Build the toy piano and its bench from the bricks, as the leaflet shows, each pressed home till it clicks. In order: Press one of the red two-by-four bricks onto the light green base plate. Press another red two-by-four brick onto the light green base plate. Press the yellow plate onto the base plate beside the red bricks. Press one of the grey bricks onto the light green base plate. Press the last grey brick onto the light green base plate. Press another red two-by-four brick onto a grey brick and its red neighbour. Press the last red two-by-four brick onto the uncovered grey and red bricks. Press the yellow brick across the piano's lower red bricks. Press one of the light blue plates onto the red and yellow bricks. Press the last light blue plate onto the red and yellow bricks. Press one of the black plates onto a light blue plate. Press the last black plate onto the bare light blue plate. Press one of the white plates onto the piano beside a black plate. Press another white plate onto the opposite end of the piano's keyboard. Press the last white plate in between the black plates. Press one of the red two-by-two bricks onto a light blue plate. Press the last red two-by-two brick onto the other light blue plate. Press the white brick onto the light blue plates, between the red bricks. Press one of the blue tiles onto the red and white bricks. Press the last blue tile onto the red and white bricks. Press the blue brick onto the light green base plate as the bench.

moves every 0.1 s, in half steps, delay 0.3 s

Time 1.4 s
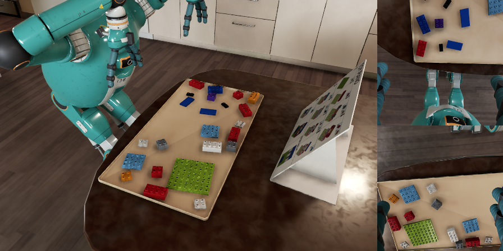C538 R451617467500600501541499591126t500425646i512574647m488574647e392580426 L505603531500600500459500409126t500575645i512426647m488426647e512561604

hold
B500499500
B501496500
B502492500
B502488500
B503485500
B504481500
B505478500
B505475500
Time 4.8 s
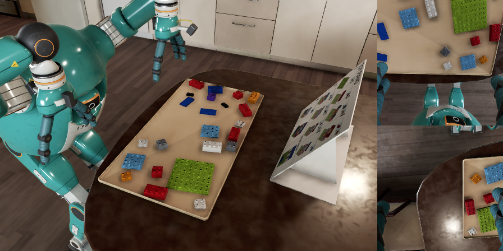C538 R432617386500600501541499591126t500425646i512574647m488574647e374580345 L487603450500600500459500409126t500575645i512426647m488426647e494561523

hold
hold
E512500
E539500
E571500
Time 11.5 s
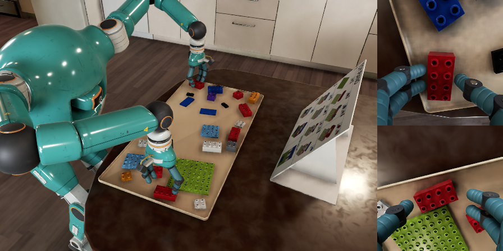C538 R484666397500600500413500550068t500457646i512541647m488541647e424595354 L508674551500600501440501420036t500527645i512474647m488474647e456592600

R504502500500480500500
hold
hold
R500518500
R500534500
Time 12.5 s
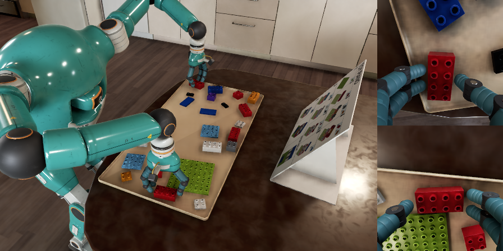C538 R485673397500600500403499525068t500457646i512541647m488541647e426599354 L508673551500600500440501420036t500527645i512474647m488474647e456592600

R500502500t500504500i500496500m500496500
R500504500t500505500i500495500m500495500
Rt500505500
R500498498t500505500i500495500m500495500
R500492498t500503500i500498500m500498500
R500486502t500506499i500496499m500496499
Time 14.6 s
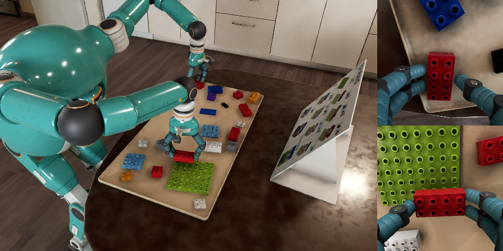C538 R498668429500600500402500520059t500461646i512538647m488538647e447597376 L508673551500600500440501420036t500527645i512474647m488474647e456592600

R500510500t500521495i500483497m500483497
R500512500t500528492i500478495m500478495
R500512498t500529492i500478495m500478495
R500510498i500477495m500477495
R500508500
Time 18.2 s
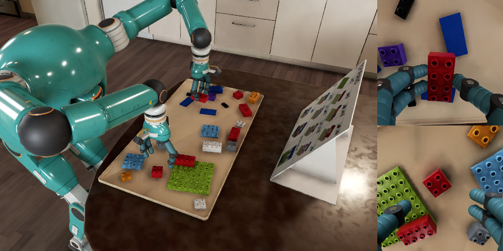C538 R475666421501600500424501565074t500454646i512545647m488545647e433592361 L511665505500600501453500412027t500523645i512478647m488478647e490590574

R445508480500534500500 L507498399500490500500e542492405
R445508480500536500500 L507496399500490498500
R450508481500534500500e464492480 L507496399500490498500
R458510485500526502500 L507498399498490500500
R469510489500520502500 L507498399498490500500
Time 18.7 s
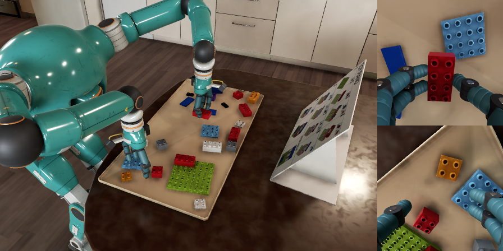C538 R460668415501600500450500587074t500454646i512545647m488545647e422592353 L513664476500600501463500407027t500523645i512478647m488478647e503589549

R485508494 L505500401500490500500
L505498399500490498500
R500500500500500500500 L507496401498490498500e495506404
L507498405498490500500e488502407
L505502415500492500500e484508413
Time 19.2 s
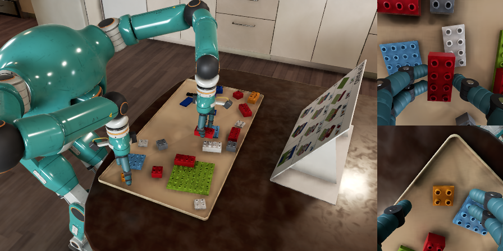C538 R453670413500600500464500593074t500454646i512545647m488545647e417591350 L514664448500600501472501404027t500523645i512478647m488478647e507591521

L504504429500494498500
L504506447498494498500
L502506466
L500504484
hold
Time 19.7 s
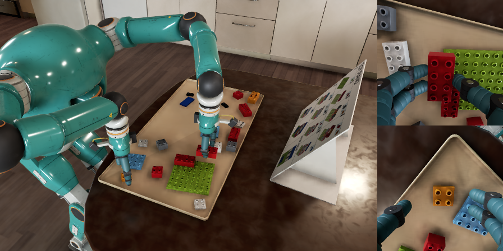C538 R453670413500600500464500593074t500454646i512545647m488545647e417591350 L515665427500600500479500402027t500523645i512478647m488478647e503594500

L502500500
hold
hold
hold
Rt500496501i500504501m500504501
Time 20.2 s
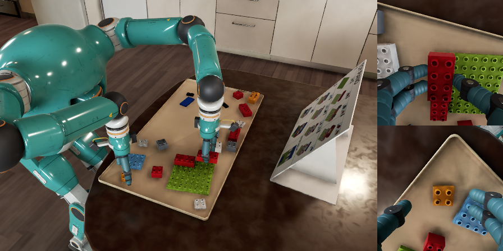C538 R453670413500600500464500593074t500454646i512545647m488545647e417591350 L516665424500600500480500402027t500523645i512478647m488478647e503594498

Rt500486502i500513502m500514502
Rt500478501i500521501m500521501
Rt500476499i500521500m500521500
Rt500482498i500516498m500516498
Rt500491498i500510498m500510498
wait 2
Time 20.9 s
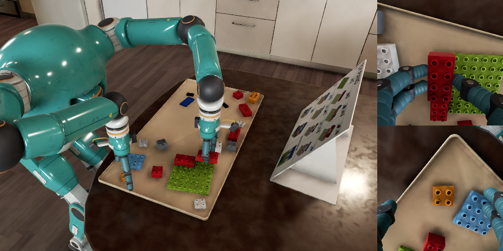C538 R453670413500600500464500593124t500428646i512569648m488569648e417591350 L516665424500600500480500402027t500523645i512478647m488478647e503594498

L498510500
L498518498
L498522498
L498518498500498500500
L498512500
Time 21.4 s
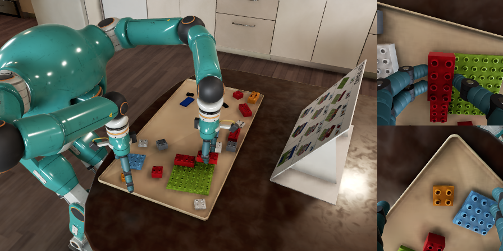C538 R453670413500600500464500593126t500425645i512574647m488573647e417591350 L515667424500600500480500402027t500523645i512478647m488478647e503595497

hold
L500500500
hold
Lt500489496i500509497m500509497
L494504501502502500500t500481493i500516495m500516495
L490508501t500474488i500521492m500521492
L492508501
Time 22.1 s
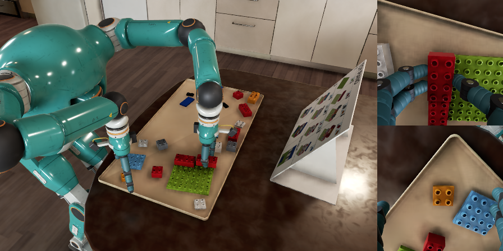C538 R453670413500600500464500593126t500425645i512574647m488573647e417591350 L515670424500600500480500402027t500523645i512479647m488479646e503597497

L496506500
L498504500
L500504500
L500504500
L500506500
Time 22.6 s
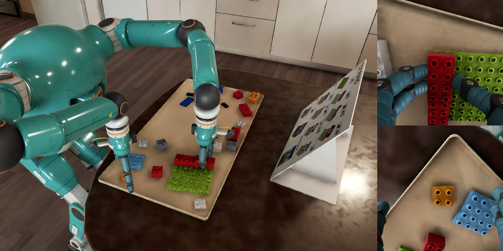C538 R453670413500600500464500593126t500425645i512574647m488573647e417591350 L513671424500600501480500402025t500522645i512479646m488479646e503597497

hold
hold
L500514500
L500524500
L500532500
L500538502502500502500
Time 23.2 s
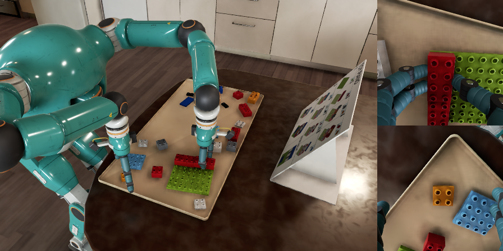C538 R453670413500600500464500593126t500425645i512574647m488573647e417591350 L513672424500600500480500402025t500522645i512479646m488479646e503598497

L500536502
hold
hold
R504496498500516500500t500509500i500492500m500492500 L500518502t500488496i500511497m500511497
R504492498500532500500t500513500i500488500m500488500 L500504502t500500501i500501500m500501500
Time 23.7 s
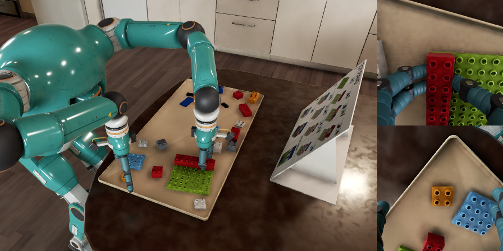C538 R453670413500600500464500593126t500425645i512574647m488573647e417591350 L513674424500600500480500402025t500520644i512478646m488478646e503599496

R502494500500536500500t500512500 L500502502t500501500i500499500m500499500
R500496500500536500500t500509499i500490499m500490499 L500500502t500502500i500497500m500497500
R500498500500534500500t500507500i500490500m500490500 Lt500503499i500496500m500496500
R500498500500536500500t500506500i500489500m500489500 L500496500
R500500500500536500500t500506500i500488500m500488500 L500482500
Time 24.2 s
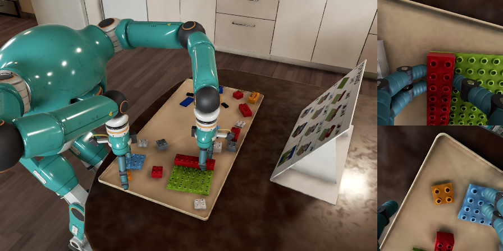C538 R453669413500600500489500599105t500438646i512561647m488561647e417591350 L513673424500600501480501402030t500523644i512476646m488477646e503599496

R500500500500534500500t500506500i500489498m500489498e500494502 L502468502498498500500t500501500
R500500500500534500500t500507500i500489494m500489494 L515466512498486500500t500502501i500499500m500499500
R500500500500536498500t500508500i500488488m500488488 L531468525500474500500t500503501i500498500m500498500
R500500500500536498500t500508499i500487486m500487486 L538474530500468500500t500503501
R500500500500534500500t500509495i500489489m500489489 L538480530500466500500
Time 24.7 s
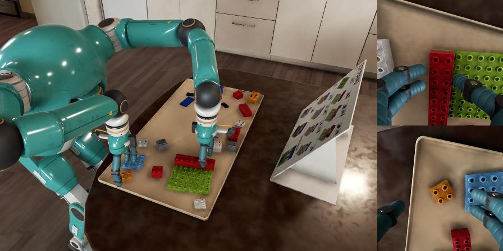C538 R453669413500600500522500598079t500448646i512543645m488543645e417590351 L515668425499600500484500401035t500526644i512473646m488473646e503596498

R500500500500536500500t500509491i500490494m500490494 L542482532500464500500t500502501
R500500500502536500500t500510488i500496498m500496498e498494502 L542482532500464500500
R500498500502534500500t500511488i500495500m500495500 L540482532500466500500
R500498500500536500500t500510492 L540480532500466500500
R500500500500536500500t500508496i500497500m500497500 L540480532500466500500e500484520
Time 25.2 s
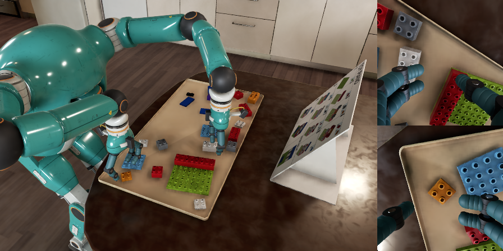C538 R453669413500600500554500584048t500462638i512527631m488527631e417590351 L526662434499600500517500401041t500529645i512472646m488472646e505593505

R500500500500534500500t500506499 L540482532500466500500
R500500500500534500500t500495503i500498499m500498499 L540482532500466500500
R500500500500536500500t500503500i500499500m500499500 L540484532500464500500
R500498500500536498500 L540482532500466498500
R500498500500536498500 L540482530502468498500
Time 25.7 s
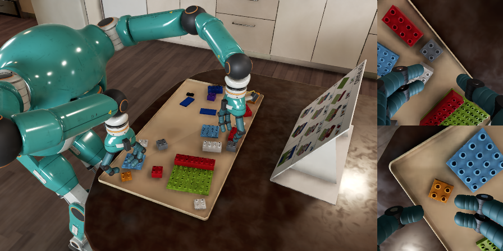C538 R453668413500600500579500562034t500473630i512524631m488524631e417589351 L537656443499600500548500412041t500530646i512472646m488472646e506590510

R500500500500536500500 L533484526500472500500
R500500500500532500500 L524488519500478500500
R500500500500520500500 L513494511500488500500
hold
hold
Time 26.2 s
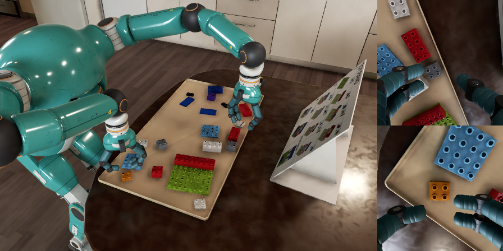C538 R453668413500600500595500532031t500475630i512523631m488523631e417589351 L546652450500600500571500429041t500530646i512472646m488472646e506589513

hold
Lt500502501i500498501m500498501
Lt500513504i500487504m500487504
Lt500529504i500473504m500473504
Lt500535501i500461500m500461500
Lt500531497
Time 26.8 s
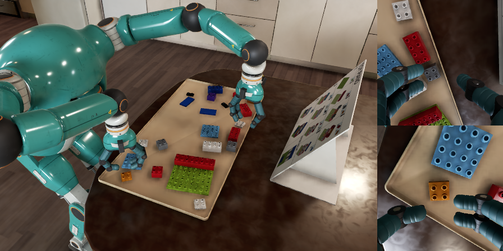C538 R453668413500600500596500529031t500475630i512523631m488523631e417589351 L547652451500600500572500430047t500533647i512469648m488469647e506589513

Li500478496m500478496
Lt500513496
Lt500507498
Lt500504499
R500502500 Lt500495500i500504500m500504500
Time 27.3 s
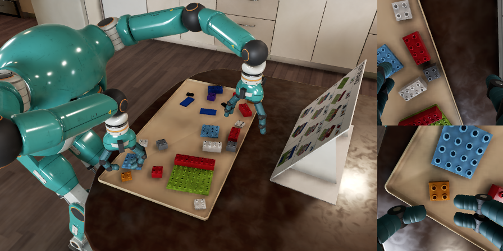C538 R453668413500600500596500529031t500475630i512523631m488523631e417589351 L547652450500600500571500430126t500572646i512428647m488428647e506589513

R498516500 Lt500487500i500512500m500512500
R498532500e508512501
R498538500e508514499 Lt500490499i500510499m500510499
R500536500e510516501 Lt500493499i500510499m500510499
R500528502 Lt500494500i500511500m500511500
